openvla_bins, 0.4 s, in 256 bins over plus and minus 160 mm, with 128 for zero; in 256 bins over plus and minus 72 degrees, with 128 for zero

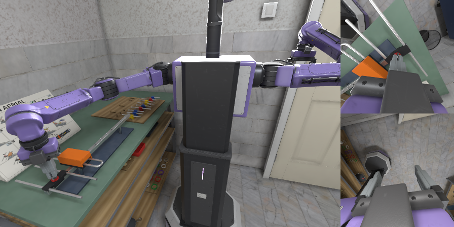R 697 -217 895, 5 89 45, 96 8 -28, 94. L -409 205 562, 5 89 45, -90 24 -37, 3. Base. Camera 1315, -5 -89 -45

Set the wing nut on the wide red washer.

128 128 128 128 128 128 255 128 128 128 132 202 166 0 128 128 128
